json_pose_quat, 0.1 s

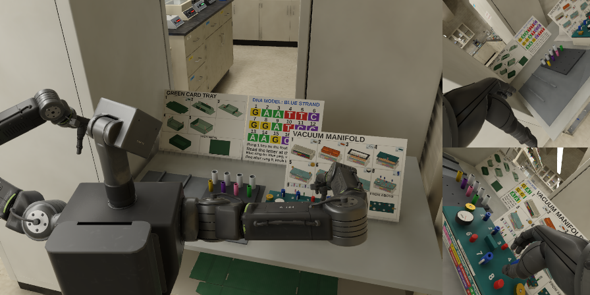R 410 -543 956, 13 2 -99, 98 11 13, 31, tips 15 15 105, 20 59 106, 5 59 105, -8 33 55, -18 33 50. L 399 206 1174, 0 0 -100, -91 42 0, 81, tips 13 10 103, 18 -89 104, 3 -90 105, -11 -90 102, -24 -88 86. Base. Camera -674 -291 1780, 86 6 -50, 5 -100 -4
{"right": {"position": [0.410, -0.543, 0.956], "rotation": [0.043, 0.665, 0.744, 0.052], "gripper": 0.031, "thumb": [0.015, 0.015, 0.105], "index": [0.020, 0.059, 0.106], "middle": [0.005, 0.059, 0.105], "ring": [-0.008, 0.033, 0.055], "little": [-0.018, 0.033, 0.050]}, "left": {"position": [0.399, 0.206, 1.174], "rotation": [0.001, -0.538, 0.843, 0.000], "gripper": 0.081, "thumb": [0.013, 0.010, 0.103], "index": [0.018, -0.089, 0.104], "middle": [0.003, -0.090, 0.105], "ring": [-0.011, -0.090, 0.102], "little": [-0.024, -0.088, 0.086]}, "base": [0.000, 0.000, 0.000]}

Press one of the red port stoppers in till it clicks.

{"right": {"position": [0.406, -0.558, 0.952], "rotation": [0.044, 0.618, 0.783, 0.057], "gripper": 0.027, "thumb": [0.012, 0.020, 0.104], "index": [0.021, 0.059, 0.106], "little": [-0.017, 0.033, 0.050]}, "left": {"position": [0.399, 0.205, 1.174]}}
